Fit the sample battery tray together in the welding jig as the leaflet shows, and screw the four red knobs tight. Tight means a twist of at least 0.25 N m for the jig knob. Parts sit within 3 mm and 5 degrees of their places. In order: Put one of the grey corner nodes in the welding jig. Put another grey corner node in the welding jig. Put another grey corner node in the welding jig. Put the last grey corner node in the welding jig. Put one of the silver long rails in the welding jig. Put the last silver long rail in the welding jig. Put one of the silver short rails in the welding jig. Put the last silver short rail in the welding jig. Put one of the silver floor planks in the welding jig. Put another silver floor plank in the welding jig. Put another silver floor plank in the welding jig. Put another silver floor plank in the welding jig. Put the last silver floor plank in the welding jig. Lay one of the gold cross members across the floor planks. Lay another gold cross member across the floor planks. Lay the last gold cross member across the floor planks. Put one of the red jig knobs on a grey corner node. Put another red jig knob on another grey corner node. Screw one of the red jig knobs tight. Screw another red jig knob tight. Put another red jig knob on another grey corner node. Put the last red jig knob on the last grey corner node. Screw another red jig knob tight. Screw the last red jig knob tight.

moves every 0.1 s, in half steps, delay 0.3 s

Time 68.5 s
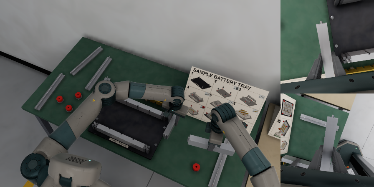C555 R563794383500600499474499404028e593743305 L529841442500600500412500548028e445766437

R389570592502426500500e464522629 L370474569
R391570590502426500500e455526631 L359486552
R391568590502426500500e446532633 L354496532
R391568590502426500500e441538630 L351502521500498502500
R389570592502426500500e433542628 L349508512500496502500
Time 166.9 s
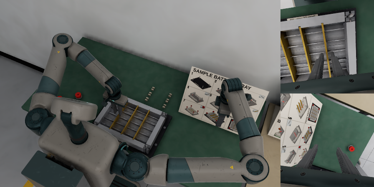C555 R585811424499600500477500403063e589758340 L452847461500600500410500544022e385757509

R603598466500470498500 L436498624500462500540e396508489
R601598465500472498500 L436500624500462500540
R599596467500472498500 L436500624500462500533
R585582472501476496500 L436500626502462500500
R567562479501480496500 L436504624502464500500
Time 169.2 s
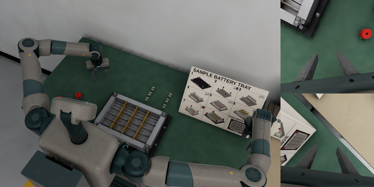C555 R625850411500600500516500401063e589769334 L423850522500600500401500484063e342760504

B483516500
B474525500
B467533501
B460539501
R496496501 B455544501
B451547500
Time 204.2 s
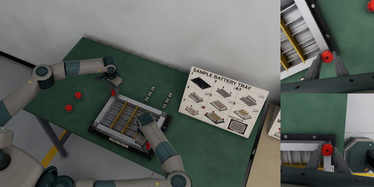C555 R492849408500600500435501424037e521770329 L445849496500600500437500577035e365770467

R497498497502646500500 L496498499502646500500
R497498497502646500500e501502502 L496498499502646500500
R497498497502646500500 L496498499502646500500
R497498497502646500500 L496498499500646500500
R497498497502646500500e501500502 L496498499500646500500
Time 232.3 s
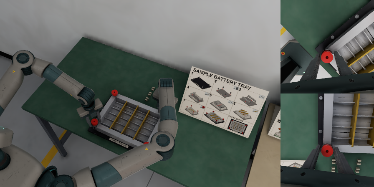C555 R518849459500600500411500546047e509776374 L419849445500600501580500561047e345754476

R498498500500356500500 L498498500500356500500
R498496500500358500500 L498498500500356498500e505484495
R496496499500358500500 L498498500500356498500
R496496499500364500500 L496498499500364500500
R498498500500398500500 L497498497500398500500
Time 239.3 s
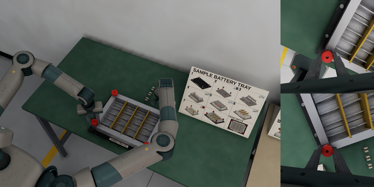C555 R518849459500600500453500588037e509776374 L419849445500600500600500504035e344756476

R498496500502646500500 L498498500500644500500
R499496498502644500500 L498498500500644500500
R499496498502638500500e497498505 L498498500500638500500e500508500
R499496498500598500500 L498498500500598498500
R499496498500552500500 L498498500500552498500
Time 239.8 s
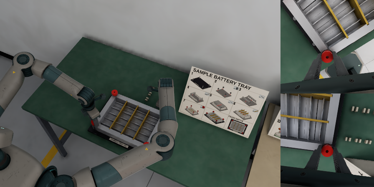C555 R518849459500600500555500584037e508777374 L419849445500600500551500414035e344758477

hold
hold
hold
R497496497500454500510 L498498500500454500511
R497496497500406500500 L499498498500406500500
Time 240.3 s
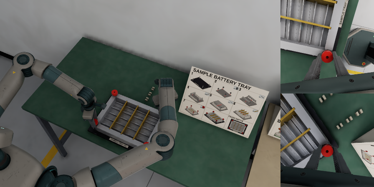C555 R518849459500600500594500534037e508776374 L419849445500600500490500401035e344759477

R497496497500368500500 L499498498500368500500
R497498497500358500500 L499498498500358500500e502494499
R496498499500358500500 L498498500500358500500
R496498499500358498500 L498498500500358500500
R496498499500358498500 L497500497500358500500
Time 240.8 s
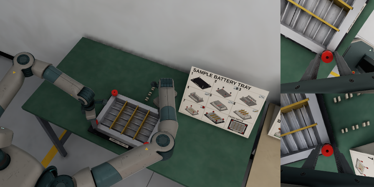C555 R518849459500600500572500569047e508776374 L419849445500600500531500405046e344758477

R499498498500356500500 L499498498500356498500e505492497
R499496498500356500500 L499498498500356498500
R499496498500356500500 L498498500500356498500
R497496497502358500500 L498498500500356500500e507490496
R499496498500358500500 L496498499500356500500
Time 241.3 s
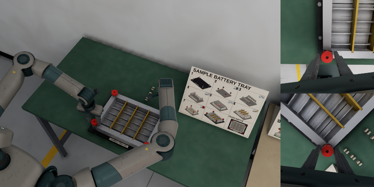C555 R518849459500600500476500597047e509776374 L419849445500600500598500480046e344757476

R498498500500356500500 L498498500500358500500
R498498500500356500500 L498498500500358498500e503488497
R496498499500356500500 L498498500500358498500
R498496500500358500500 L498498500500356498500
R498496500500358500500 L496498499498356500500e503488497
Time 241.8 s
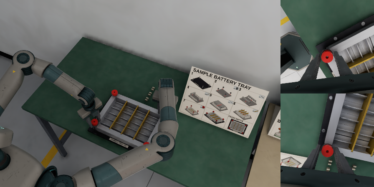C555 R518849459500600500404500527047e509776374 L420849445500600500565500576046e345754476

R498496500500358500500 L498498500500356500500
R498496500500356500500 L498498501500356500500
R498496500500364500500e495496505 L498498500500364500500
R498498500500398500500 L498498500500398498500
R496498499500448500483 L496498499500448498483
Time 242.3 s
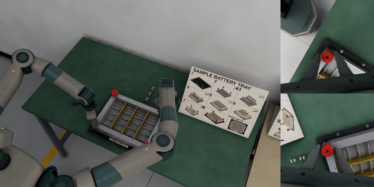C555 R518849459500600500429500429047e509776374 L420849445500600500466500594046e346750475

R497498497500522500500 L496500499500522500500
R497498497500584500500 L499500498500586500500
R497498497500626500500 L499500498500626500500
R497498497500642500500 L499500498500642500500
R497498497500644500490 L497500497500646500490
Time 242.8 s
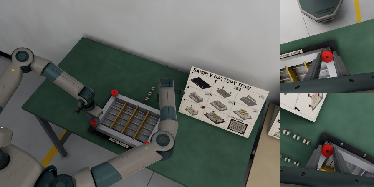C555 R518849459500600500483500401037e508775374 L420849445500600500418500558037e347748474

R497498497500644500500 L497500497500648500500e497520503
R497498497500644500500e497500505 L497500497500648500500
R497498497500646500500 L496500499500648500500
R496498499500646500500 L496500499500648500500
R496498499500646500500 L496500499500646500500
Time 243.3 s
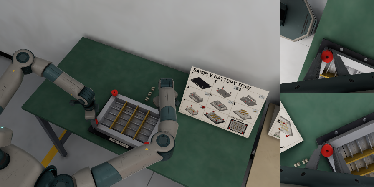C555 R518849459500600500408500460037e509776374 L420849445500600500502500600037e346752475

R496498499500644500500 L496500499500646500500
R496498499500644500500 L496500499500646500500e495514503
R496498499500644500500e496502509 L498500500500646500500
R496498499500646500500 L498500501500646500500
R498498500500646500500 L498500501500646500500
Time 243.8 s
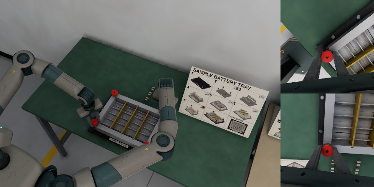C555 R518849459500600500421500561037e509776374 L420849445500600500589500545037e345755476

R498498500500646500500 L498500501500646500500
R498498500500644500500 L498500501500646500500e500514502
R499498498500644500500 L500500502500646500500
R499498498500644500500 L500500500500646500500
R499498498500638500500 L500500500500638500500
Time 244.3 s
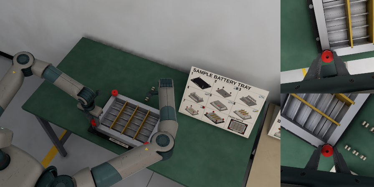C555 R518849459500600500515500599037e508776374 L419849445500600500582500443037e344758477

R499498498500598500500 L500500500500598498500e498506501
R497498497500552500500e497498505 L500498500500552498500
hold
hold
hold
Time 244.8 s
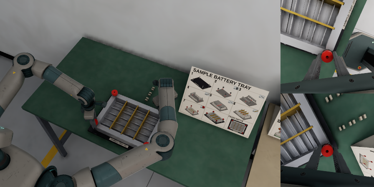C555 R518849459500600500591500541037e508777374 L419849445500600500497500400037e344759477

L498498500500500500500
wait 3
R497498497500454500510 L499498498500454498510
R497498497500406500500 L500500498500406498500
R497498495500368500500 L500500498500368500500
R499496498502358500500 L499498498500358500500e505492497
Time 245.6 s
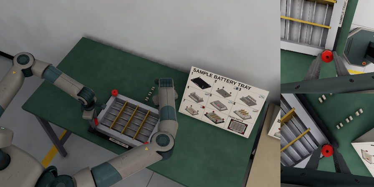C555 R518849459500600500594500534037e508776374 L419849445500600500489500401037e344759477

R498496500500358500500 L498498500500358500500
R496496499500358500500 L498498500500358500500
R496496499500356498500 L498498500500358500500
R497498497500356498500 L498498500500356498500e505490497
R499498498502356500500 L499498498500356498500
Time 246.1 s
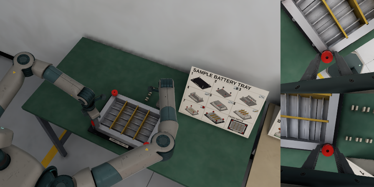C555 R518850459500600500538500592047e509777374 L420849445500600500567500426047e344757477

R499498498500358500500 L499498498500356498500
R499496498500358500500 L496498499498358500500e505494497
R498496500500358500500 L498498501498358500500
R498496500500358500500 L498498501500358500500
R498498500500358500500 L498498500500356498500e505486495
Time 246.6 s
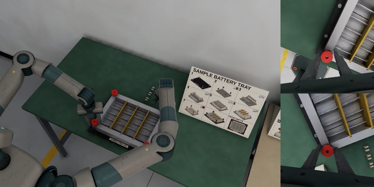C555 R518850459500600500438500579047e509776374 L420849445500600501598500522047e345755476

R496498499500356500500 L499498498500356498500
R498498500500356500500 L498498500500356498500
R498496500500356500500 L498498500500358500500
R498496500500358500500 L496498499500358500500e505486495
R498496500500358500500 L496498499500358500500
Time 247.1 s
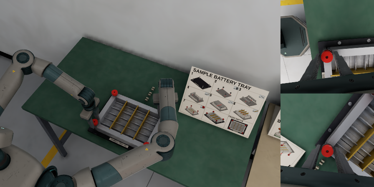C555 R518850459500600500401500485047e509776374 L420849445500600500529500596047e346752475

R498498500500364500500e495494505 L496498499500364500500
R498498500500398500500 L498498500500398500500
R496498499500448500483 L498498500500446500483
R497498497500522500500 L498500500500522498500
R497498497500586500500 L499498498500586498500
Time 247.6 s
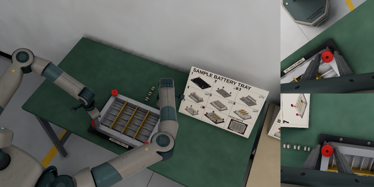C555 R519850459500600500463500407047e509776374 L420849445500600500432500573047e347749474

R497496497500628500500 L499498498500628500500
R497496497500642500500 L499498498500642500500
R497496497500646500493 L499498498500646500492e495522505
R497496497500646500504e497504505 L499498498500646500500
R497496497500646500500 L499498498500646500500
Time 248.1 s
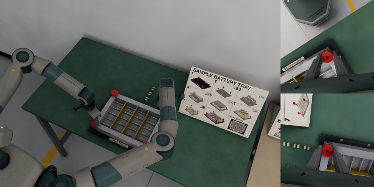C555 R518850459500600500449500414035e509776374 L420849445500600500444500583036e347749475

R497496497500646500500 L498498500500646500500
R497496497500646500500 L496498499500646500500
R497496497500646500500 L496498499500646500500e497516503
R496496499500646500500 L496498499500646500500
R496496499500646500500e495498511 L498498500500646500500
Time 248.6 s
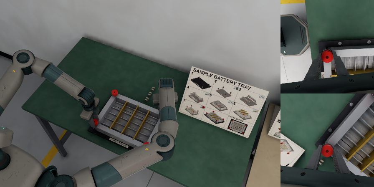C555 R518850459500600500400500503035e509776374 L420849445500600500546500589035e346753475

R496496499500646500500 L498498500500646500500e497516503
R499496498500646500500 L498498500500646500500
R499496498500646500500 L498498500500648500500
R499496498500646500500 L498498500500648500500
R499496498500646500500 L498498500502646500500e502510500
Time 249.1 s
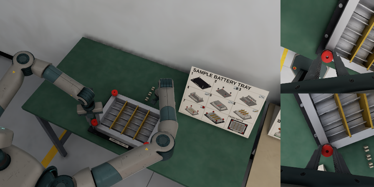C555 R518850459500600500455500589035e509776374 L419849445500600500600500502035e344756476

R499496498500640500500 L498498500502640500500
R499496498500602500500 L498498500502602500490
R497498497500558500490 L498498500502556500490
R497498497500520500490 L498498500500520500490
R494496499500506500490 L497498497500506500490
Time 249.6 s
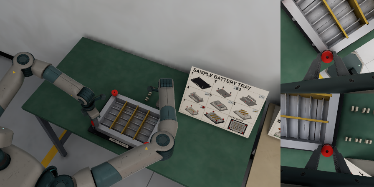C555 R518850459500600500555500584037e508776374 L419849445501600500551499414038e344758477

hold
hold
hold
hold
R496496499500544500500 L496498499500544500500
R496496499500580500500 L496498499500580500500
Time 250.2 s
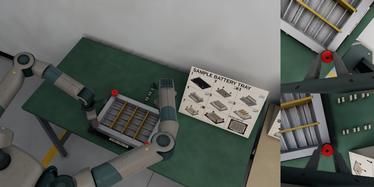C555 R518850459500600500574500568037e509776374 L420849445500600500529500404036e344758477

R496498499500580500500 L498498500500580500500
R496498499500546500500 L498498500500548500500
L498498500
L498498500500508500490
L498498500500504500490
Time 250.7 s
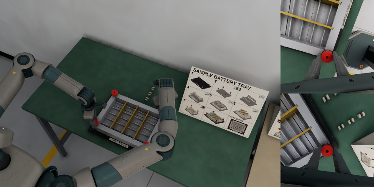C555 R518850459500600500592500538036e508776374 L419849445500600500495500400037e343760477

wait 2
R497496497500502500517 L498498500500502500517
R497494497500500500500 L498496500500500500500
R499488498 L497490497
R498480500 L497480497
R498460500 L496462499e499474498
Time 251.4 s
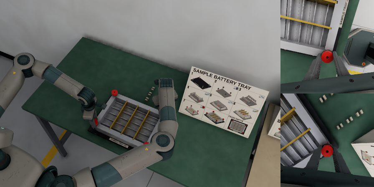C555 R518850459500600500594500535044e508777374 L419849445500600500491500400051e344760477

R496438499 L496440499
R496410499 L496412499
R497390497 L497390497
R497376497 L499378498
R497376497 L498378500
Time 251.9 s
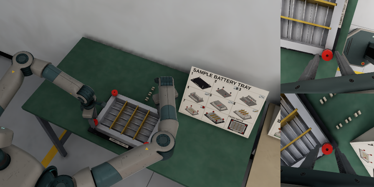C555 R518844459500600500594500535053e509774374 L419844445500600500491500400053e343756477

R496392499 L498394500500500500500e491442487
R496418499 L496418499e493452488
R498450500 L496450499
hold
hold
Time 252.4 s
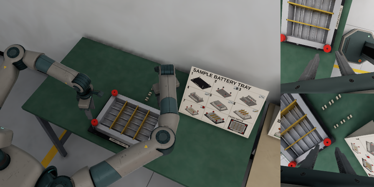C555 R518821459500600501594500535053e508763374 L419820445500600500491500400053e340742475

hold
hold
hold
hold
hold
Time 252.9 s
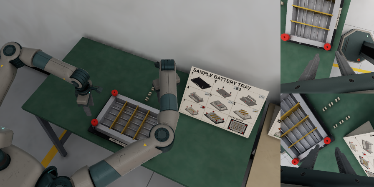C555 R518815459500600500593500535053e508760375 L419814445500600500491500400053e340738474

hold
hold
hold
hold
hold
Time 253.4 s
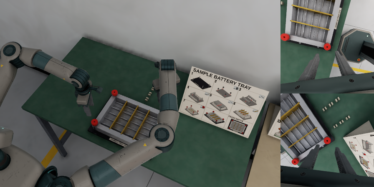C555 R518815459500600500593500535053e508760375 L419814445500600500491500400053e340738474

hold
hold
hold
hold
hold
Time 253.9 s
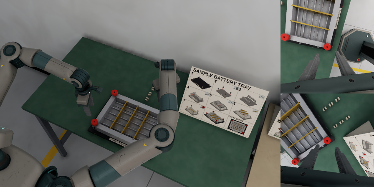C555 R518815459500600500593500535053e508760375 L419814445500600500491500400053e340738474

done
